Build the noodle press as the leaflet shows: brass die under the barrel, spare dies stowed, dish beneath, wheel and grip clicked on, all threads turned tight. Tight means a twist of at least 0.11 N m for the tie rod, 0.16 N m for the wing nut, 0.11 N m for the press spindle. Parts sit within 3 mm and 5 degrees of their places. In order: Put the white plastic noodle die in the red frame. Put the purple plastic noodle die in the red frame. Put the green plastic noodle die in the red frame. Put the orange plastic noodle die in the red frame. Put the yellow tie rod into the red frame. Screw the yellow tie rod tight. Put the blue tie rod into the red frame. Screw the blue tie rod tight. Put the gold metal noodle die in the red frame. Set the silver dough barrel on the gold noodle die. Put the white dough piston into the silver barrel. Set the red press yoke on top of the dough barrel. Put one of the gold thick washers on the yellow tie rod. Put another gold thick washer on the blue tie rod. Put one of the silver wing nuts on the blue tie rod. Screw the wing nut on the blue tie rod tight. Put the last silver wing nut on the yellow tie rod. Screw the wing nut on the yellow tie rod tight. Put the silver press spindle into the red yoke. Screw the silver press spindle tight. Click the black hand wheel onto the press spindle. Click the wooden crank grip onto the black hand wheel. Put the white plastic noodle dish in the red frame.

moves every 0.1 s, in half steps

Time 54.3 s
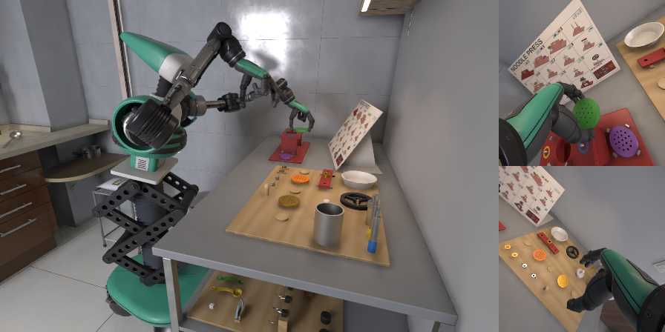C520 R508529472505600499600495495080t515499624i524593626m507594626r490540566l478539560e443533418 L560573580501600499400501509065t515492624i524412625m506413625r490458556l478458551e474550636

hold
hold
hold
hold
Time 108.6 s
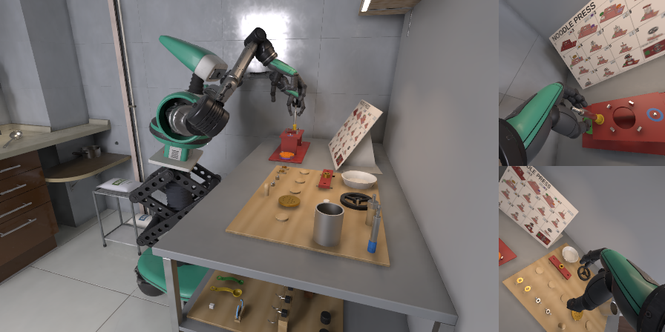C520 R534528506505600500600495495079t515500624i524593626m507594625r490540566l479539560e471535452 L560562624500600498402499483025t515473624i523433626m506433626r490460566l478461559e476521684

L500498500503388500500
L500500500502388501500e557450420
L500500500502388501500t500499501i500503500m500503500
L500498500503386503500t500496501i500506500m500506500e558466405
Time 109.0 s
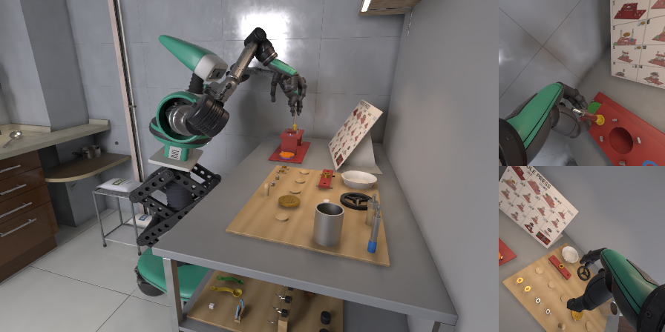C520 R534528506505600500600495495079t515500624i524593626m507594625r490540566l479539560e471535452 L560562624500600498443499418023t515473625i523435626m506435626r490460566l478461559e486511669

L498500499503388503500t500495500i500506500
L500498497503406503500t500493500i500506500m500506500
L498500499502428501500t500494500i500506500m500505500
L498500499500458503500t500499500i500502500m500502500
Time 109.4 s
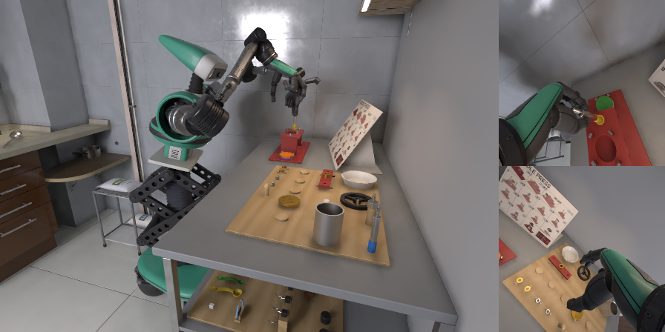C520 R534528506505600500600495495079t515500624i524593626m507594625r490540566l479539560e471535452 L560562624500600500502500400011t514468625i524442626m506442626r490460566l478461559e495510654

L499500502500486503500t501494497i500503498m500502498e504498485
L499500502500520500500t502486495i499505497m500505497r500500497l501500498
L497500500500550500500t503480493i498508497m500508496
L499498502500578500500t503480493i498508497r500500497l501499497
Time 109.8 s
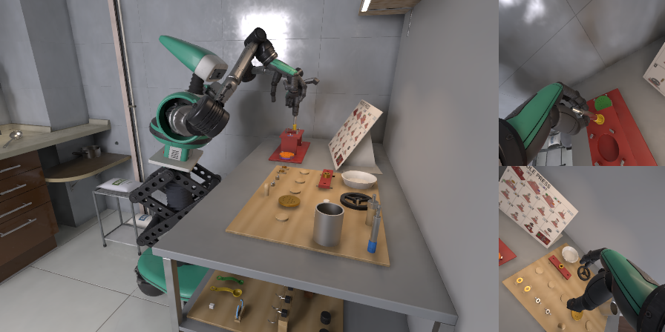C520 R534528506505600500600495495079t515500624i524593626m507594625r490540566l479539560e471535452 L560562623499600500481500402008t516465624i523442625m506443624r490460563l479461558e494509656

L499498502500598500500t502480493i498510497m499508497r500500497e452502572
L500498503498608499500r500500497l500500498
L499498502500610500500r500500497l500500498e442528587
L499500502500612500500t500480492r500500497l500500498
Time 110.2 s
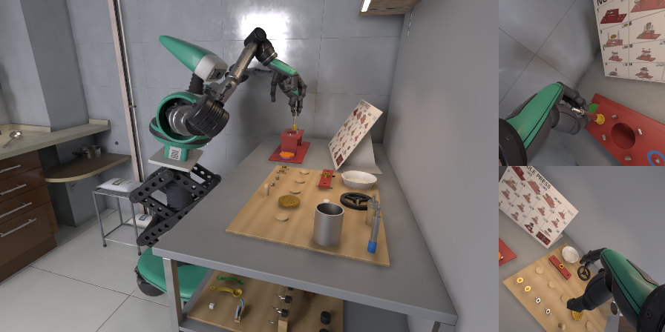C520 R534528506505600500600495495079t515500624i524593626m507594625r490540566l479539560e471535452 L560562624499600500419499442007t516465624i523442625m505444625r490460560l479460555e484512671

L500500500498612499500e446550577
L499500502498612499500i498511496r500499498l500499498
L499500502498612499500
L500500500498610499500e473546535
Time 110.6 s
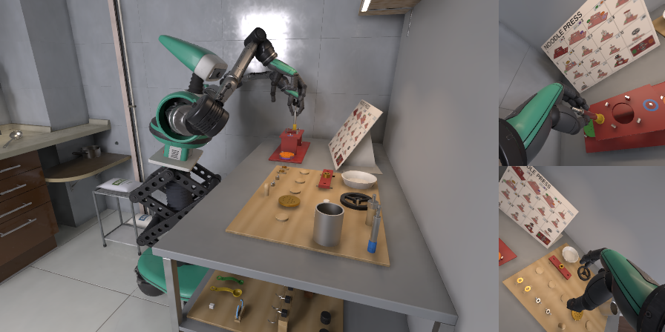C520 R534528506505600500600495495079t515500624i524593626m507594625r490540566l479539560e471535452 L560562624499600500402499517007t516464624i523442626m505444625r490459557l478459552e475523685

L500500500498608499500t500482493r499499499l500499498
L500500500499608502500
L500500500499610502500
L500500500499610502500t500482493r500498499e543510476
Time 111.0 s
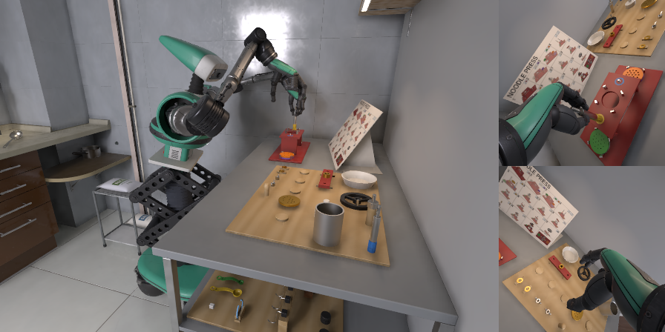C520 R534528506505600500600495495079t515500624i524593626m507594625r490540566l479539560e471535452 L560562624499600500442499581007t515465624i523442625m505444625r490458557l478458551e476529686

L500500500498610499500
L498500499498596499500
L498500499498578499500
L498500499500548500500
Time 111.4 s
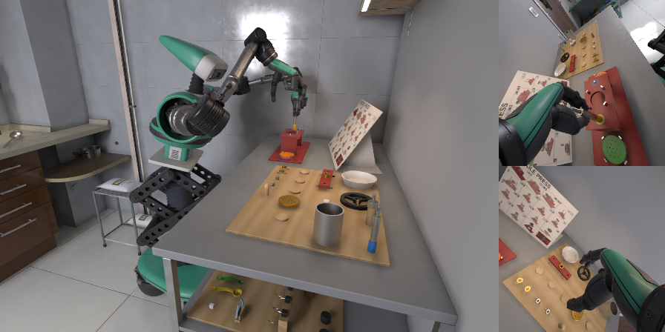C520 R534528506505600500600495495079t515500624i524593626m507594625r490540566l479539560e471535452 L560562624500600499501501600007t515465624i523442625m505444625r490457556l478458551e487530679

hold
hold
Lt499484494i499509496m500505497
Lt500493498i500504499m500502499
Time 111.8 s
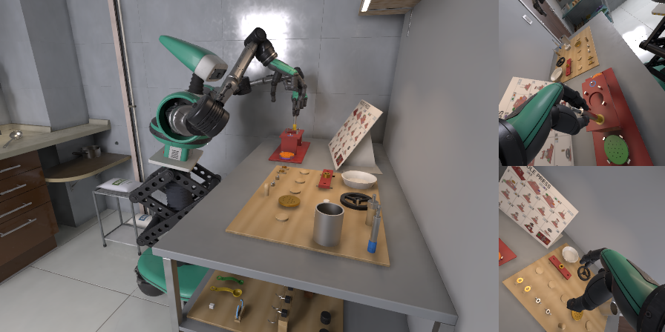C520 R534528506505600500600495495079t515500624i524593626m507594625r490540566l479539560e471535452 L560562624500600499504501600007t514465624i524443625m505444624r490457556l478458551e489530677

Lt501500500i500499500m500499500
Lt501501500i499498500
Lt501501500i499498500m500498500
Lt500502500i500497500m500498500
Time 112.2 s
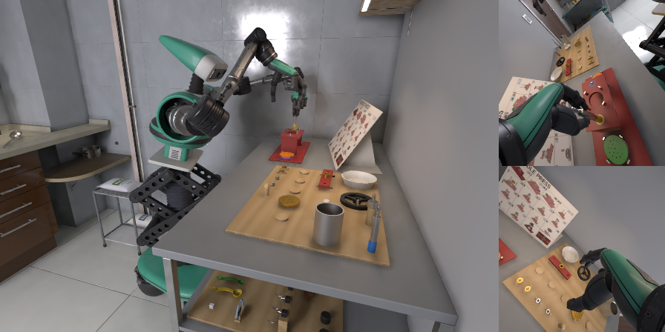C520 R534528506505600500600495495079t515500624i524593626m507594625r490540566l479539560e471535452 L560562624500600500504500600012t515468624i523440625m505442625r490457556l478458551e489530677

Lt500504500i500495500m500495500
Lt500507500i500493500m500492500r500501502l500501501
Lt500504500i500495500m501493500r500502506l501502505
Lr500501504l500502504
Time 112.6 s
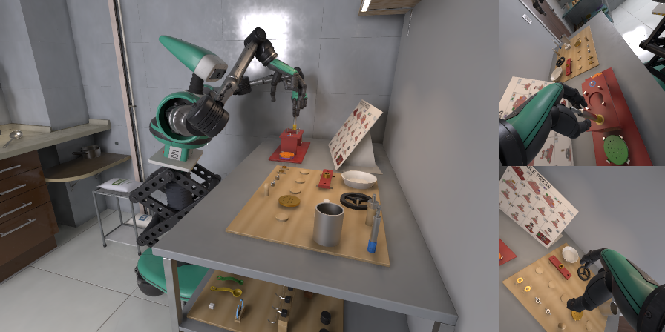C520 R534528506505600500600495495079t515500624i524593626m507594625r490540566l479539560e471535452 L560562624500600500504500600025t515473624i523434625m506434625r490459560l478460554e489530677

Lr500501506l501501506
L500498500500480500500r500501505e487490510
L500500500500454500500r500502503l501500504
L499500502500424500500r500500502
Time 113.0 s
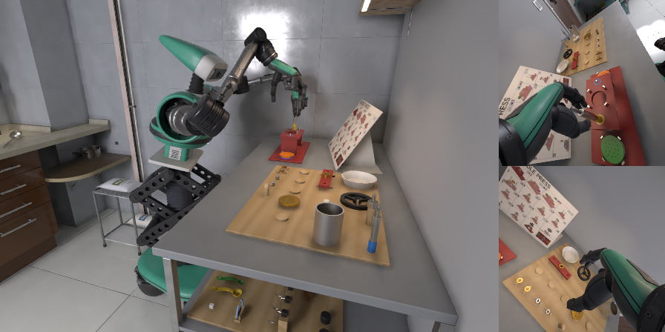C520 R534528506505600500600495495079t515500624i524593626m507594625r490540566l479539560e471535452 L560562623499600500483500598025t515473624i523433625m506433625r490460565l479461559e486529680

L497500503500404500500r500500501
L499496502500394500500e439492538
L498498499498392499500
L498498499500394497500
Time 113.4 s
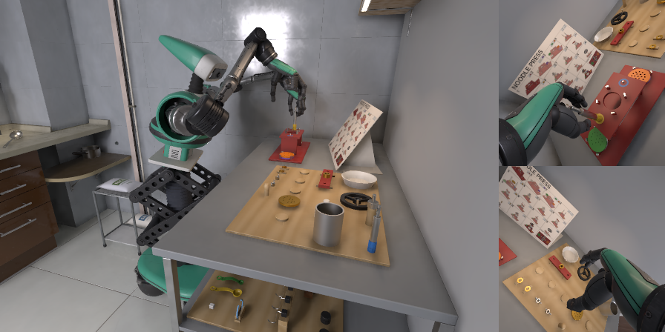C520 R534528506505600500600495495079t515500624i524593626m507594625r490540566l479539560e471535452 L560562624499600500420500560025t515473624i523433625m506433625r490460566l479460560e475528687

L498498499501394498500e484468497
L500498500500392500500
L501498498500390500500e526462469
L501498498501388498500
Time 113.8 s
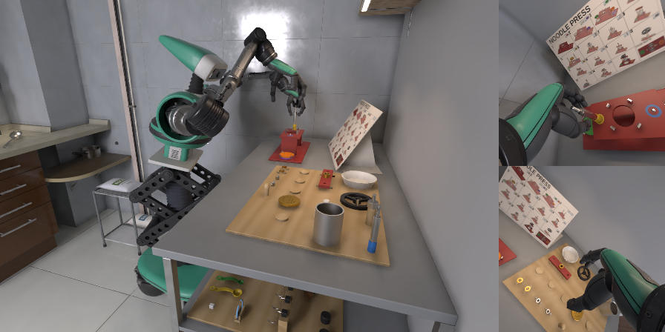C520 R534528506505600500600495495079t515500624i524593626m507594625r490540566l479539560e471535452 L560562624499600498401499488025t515473624i523433625m506433625r490460566l479460560e475522684

L500498500503388500500
L500498500502388501500
L500500500502388501500e561458415
L500500500503388503500t500495500i500504500m500504500
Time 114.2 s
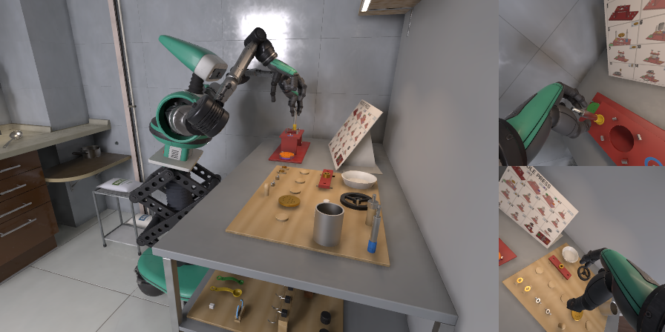C520 R534528506505600500600495495079t515500624i524593626m507594625r490540566l479539560e471535452 L560562624500600499439499421025t515473624i523433625m506433625r490460566l479460560e486513671

L498498499503388503500e556476409
L497500497502400501500t500495500i500505500m500504500e547484416
L498500499502418501500t500496500i500505500m500504500e529480428
L498498499500448503500t500496500i500505500m500504500
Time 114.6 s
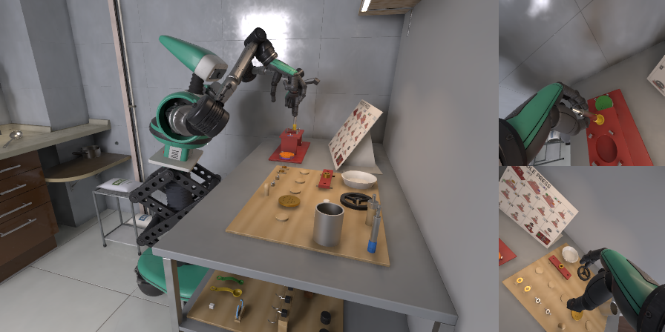C520 R534528506505600500600495495079t515500624i524593626m507594625r490540566l479539560e471535452 L560562624500600500500500400014t514468625i523440625m506439625r490460566l479460560e495509655

L500496500t500501500i500505500m500504500
L499500502502512501500t501499500i500501500m500502501
L499500502500540500500t501491497i499503498m500502499r500500499l500500499
L499500502500568500500t502485496i499504498m500503498r500500497l500500497
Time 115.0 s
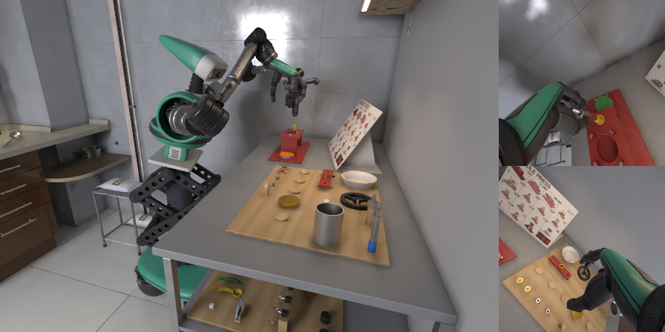C520 R534528506505600500600495495079t515500624i524593626m507594625r490540566l479539560e471535452 L560562624500600499486499401010t515467624i523442625m506442625r490460565l479460559e494509655

L499500502500592500500t501489497m500502498
L499498502500608500500t500489497i500505499r500500497l501500497
L499498502500612500500t500487496i499506498m500503498r500500497
L500500503500612500500t501485495i499508497m500505498l501499498e441538586
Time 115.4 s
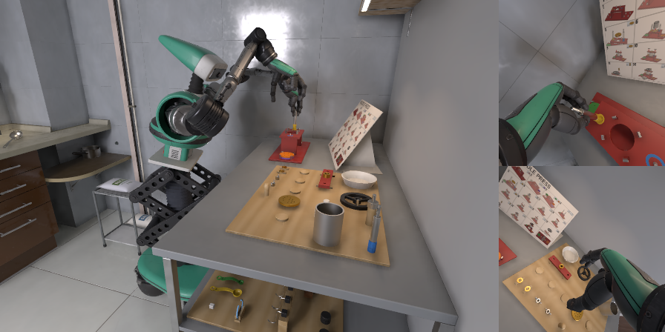C520 R534528506505600500600495495079t515500624i524593626m507594625r490540566l479539560e471535452 L560562624499600500422499437008t515465624i524442625m506442624r490460561l479460555e486512670

L500500503498612499500t501484494i498509497r500500497l500500498
L499498502498612499500t501481493i498509497m500506498l500500498
L500500503498612499500i498510496m499506497r500499497l500500498e455554556
L500500503498612499500m499507497l500499498
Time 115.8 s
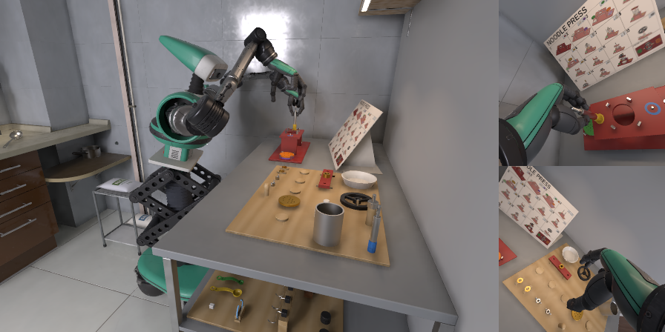C520 R534528506505600500600495495079t515500624i524593626m507594625r490540566l479539560e471535452 L560562624499600500401499511007t515464624i524442625m506443624r490460558l479460553e475522684

L500500500498610499500l500499498
L502500501498608499500r499499499
L502500501498608499500e519518495
L500500500498610499500
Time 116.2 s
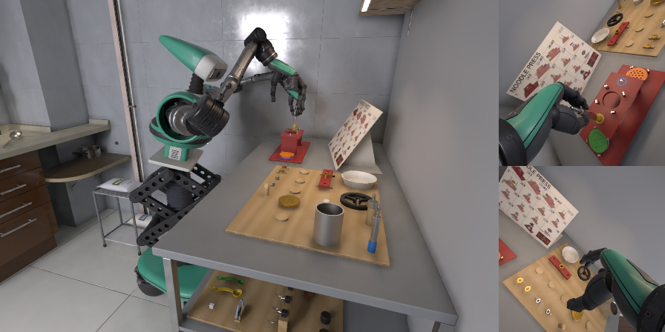C520 R534528506505600500600495495079t515500624i524593626m507594625r490540566l479539560e471535452 L560562624500600501436499577007t515464624i524442625m505443624r490459557l478459551e476529687

L500500500498612499500r500498499l500499499
L500500500499602502500
L500500500499584502500e556502455
L498500499500556500500
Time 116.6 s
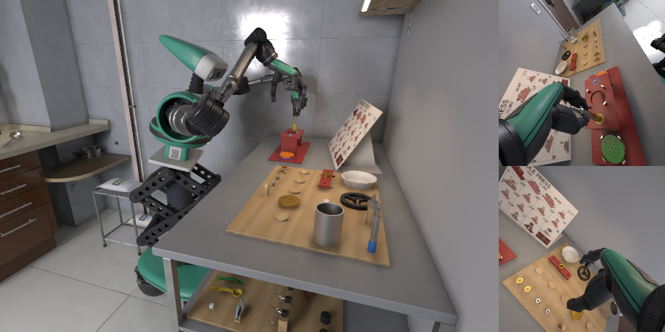C520 R534528506505600500600495495079t515500624i524593626m507594625r490540566l479539560e471535452 L561562624500600499498501600007t515464624i524442625m505443624r490457556l478458551e487530679

L498498499500526500500
L498498499500508500500t501484494m500505498
Lt501482493m500506497
Lt500488496i498507498m501503499
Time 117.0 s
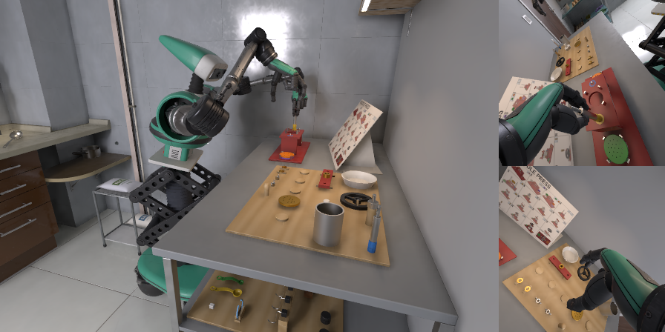C520 R534528506505600500600495495079t515500624i524593626m507594625r490540566l479539560e471535452 L561562624500600499505501600007t514464624i524442625m505443624r490457556l478458550e489530677

Lt500494498i499504499m500501499
Lt501500500i500501500m500501500
Lt500501500i500499500m499500500
Lt500501500i500498500m500498500
Lt500501500i500497500m500497500
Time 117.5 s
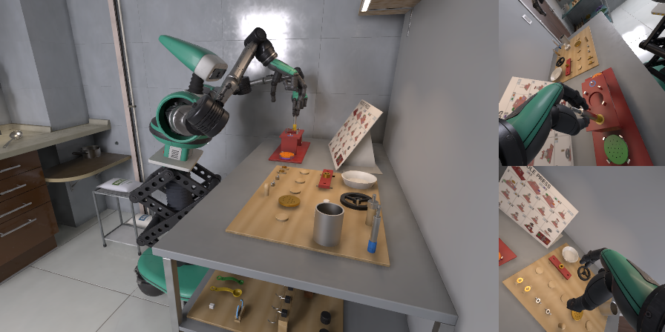C520 R534528506505600500600495495079t515500624i524593626m507594625r490540566l479539560e471535452 L560562624500600499504501600012t514467624i524440625m505441624r490457556l478458550e489530677

Lt500502500i500497500m500497500
Lt501506500i500495500m500494501r500502503l500502503
Li500495500r500503504l500501503
Lm501496500r500502506l501502506
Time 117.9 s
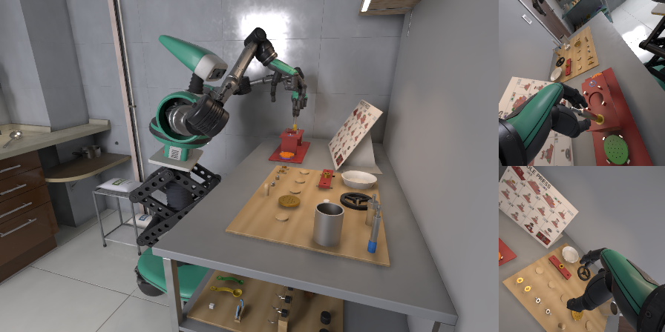C520 R534528506505600500600495495079t515500624i524593626m507594625r490540566l479539560e471535452 L560562624500600499504501600023t515472624i524434625m505435625r490459559l478459553e489530677

Lm501498500l501501503
L499500502500486500500
L499500502500462500500r500500502l500500502
L499500502500434500500r500500502e452496538
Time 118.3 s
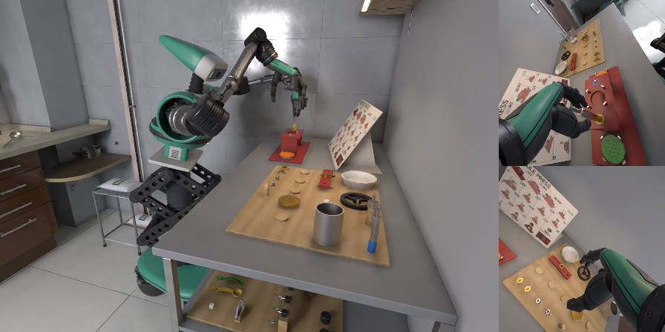C520 R534528506505600500600495495079t515500624i524593626m507594625r490540566l479539560e471535452 L560563624500600500487500599025t515473624i524433625m506434625r490460563l478461557e487530679

L499498502500410500500r500500502
L497496500500396500500r500500502l500500502
L498498499500392500500e447486529
L500498497498392499500l501500501
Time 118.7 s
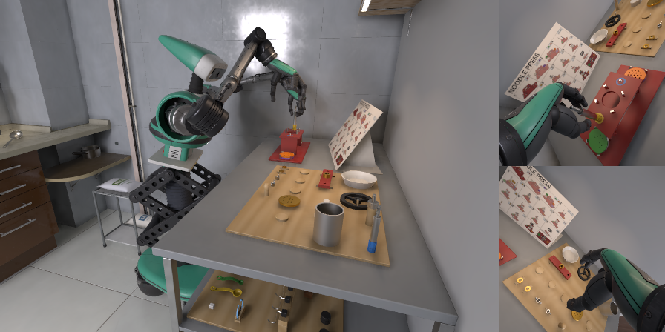C520 R534528506505600500600495495079t515500624i524593626m507594625r490540566l479539560e471535452 L560563624499600500424499565025t515473624i524433625m506434625r490460566l478461559e476529687

L501498498500394497500
L500498500501394498500
L500498500500390500500e516454472
L500498500500388500500
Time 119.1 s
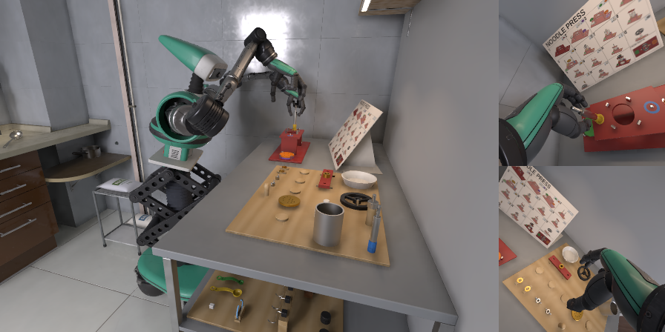C520 R534528506505600500600495495079t515500624i524593626m507594625r490540566l479539560e471535452 L560562624499600498400499494025t515473624i524433625m506434625r490460566l479461559e475523685

L500498500503388500500e550456443
L500500500503388500500
L500500500502388501500
L498498499502388501500t500496500i500504500m500504500e557454407
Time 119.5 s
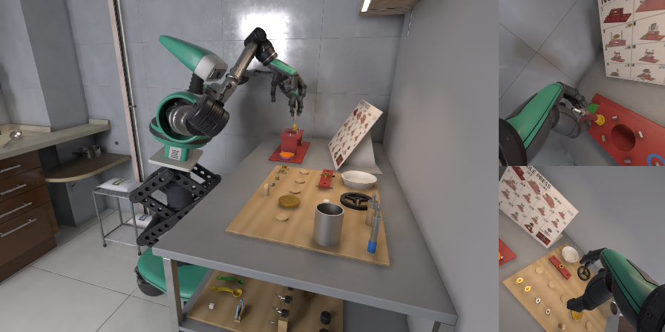C520 R534528506505600500600495495079t515500624i524593626m507594625r490540566l479539560e471535452 L560563624500600498434499425025t515473624i524434625m506434625r490460566l479461559e485515673

L498498499503388503500t500495500i500505500
L498498499503394503500i500505500m500505500e550480412
L498500499500412503500t500496500i500505500m500505500
L498500499500438503500t500501500i500505500m500505500e524492447
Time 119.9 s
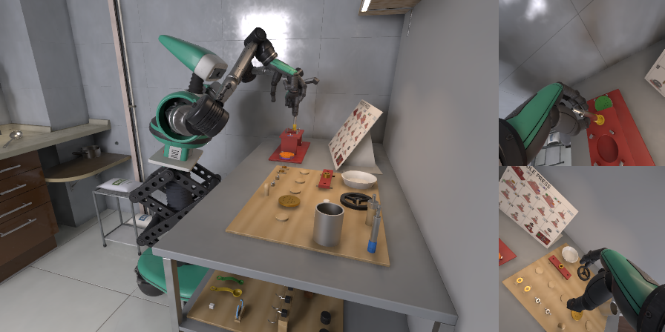C520 R534528506505600500600495495079t515500624i524593626m507594625r490540566l479539560e471535452 L560562624500600499496499400013t515469624i524440625m506440625r490460566l479461559e495510656

L498500499500470503500t500499500i500501500m500500499
L500498500502500501500t501493498i499502499m500501499r500500499l500500499e495488491
L499498502500532500500t502483495i498507497m500506497r500500497l500500497e483488517
L499498502500560500500t502481494i498509497m499508497
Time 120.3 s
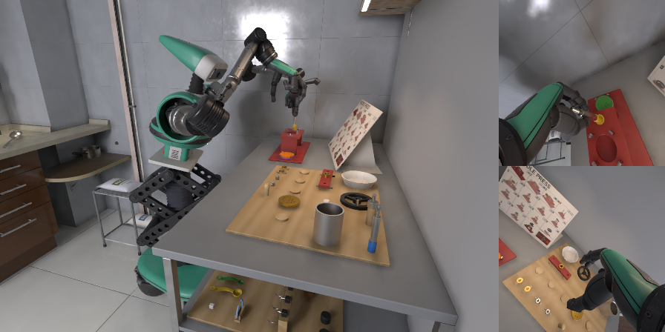C520 R534528506505600500600495495079t515500624i524593626m507594625r490540566l479539560e471535452 L560563624500600499490499401009t516466624i523442625m506443624r490460564l479460557e494508654

L499498502500586500500t502481493i499509497m499508497r500500497l501500497
L499498502500604500500t501480493i499510497r500500497
L499498502500612500500t501481493l501499498
L500498503498614499500r500500497l500500498
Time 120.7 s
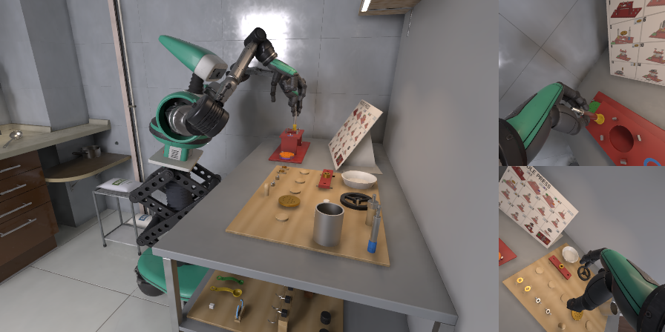C520 R534528506505600500600495495079t515500624i524593626m507594625r490540566l479539560e471535452 L560563624499600500426499432007t516465624i524443625m505444624r490460561l479460555e486510669

L500500503498614499500l500500498e442548585
L499500502500612497500r500499497l500500498
L499500502500612497500
L500500500498612499500
